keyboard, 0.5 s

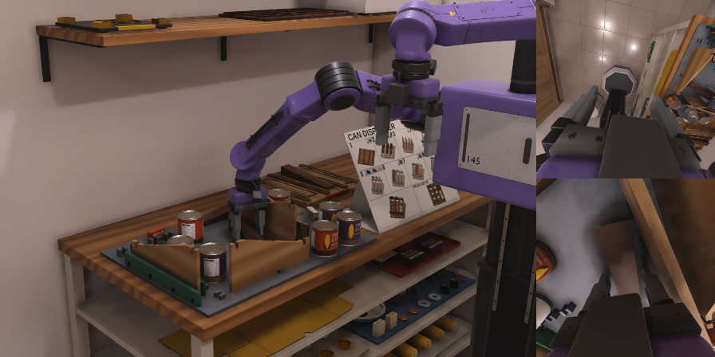R -47 685 1605, 0 100 0, 89 0 46, 58. L 257 311 1151, 0 100 0, -70 0 71, 94. Base. Camera 1599, 0 31 95, 100 -1 0

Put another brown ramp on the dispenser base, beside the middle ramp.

R> x40
